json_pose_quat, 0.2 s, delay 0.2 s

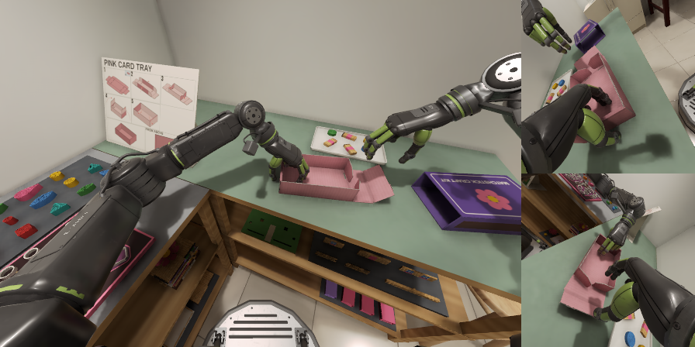R 454 -329 919, 2 7 -100, 19 98 8, 68, tips 15 4 124, 24 88 125, 6 88 125, -10 40 66, -21 39 59. L 470 -80 817, -2 -2 -100, 13 99 -3, 60, tips 15 -11 124, 24 -83 125, 6 -89 126, -10 -40 66, -21 -39 60. Base. Head 0 45. Camera 102 -2 1207, 71 0 -71, 0 -100 0
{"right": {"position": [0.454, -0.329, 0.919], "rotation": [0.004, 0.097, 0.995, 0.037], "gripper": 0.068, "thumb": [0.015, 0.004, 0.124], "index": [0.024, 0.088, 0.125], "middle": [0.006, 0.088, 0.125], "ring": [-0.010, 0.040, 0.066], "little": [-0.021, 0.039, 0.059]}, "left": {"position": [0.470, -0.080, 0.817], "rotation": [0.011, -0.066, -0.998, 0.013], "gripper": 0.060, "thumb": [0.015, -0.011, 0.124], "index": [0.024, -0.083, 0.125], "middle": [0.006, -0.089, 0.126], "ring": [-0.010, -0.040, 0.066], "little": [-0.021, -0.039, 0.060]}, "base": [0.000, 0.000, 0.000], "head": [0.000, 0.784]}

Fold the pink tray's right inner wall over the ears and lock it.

{"right": {"position": [0.456, -0.339, 0.871], "rotation": [0.003, 0.073, 0.997, 0.038], "gripper": 0.065, "thumb": [0.015, 0.007, 0.124], "index": [0.024, 0.086, 0.125], "middle": [0.006, 0.087, 0.125], "ring": [-0.009, 0.040, 0.066], "little": [-0.021, 0.039, 0.060]}, "left": {"position": [0.471, -0.077, 0.808], "rotation": [0.016, -0.066, -0.998, -0.002], "gripper": 0.042, "middle": [0.006, -0.075, 0.125], "little": [-0.021, -0.039, 0.059]}}
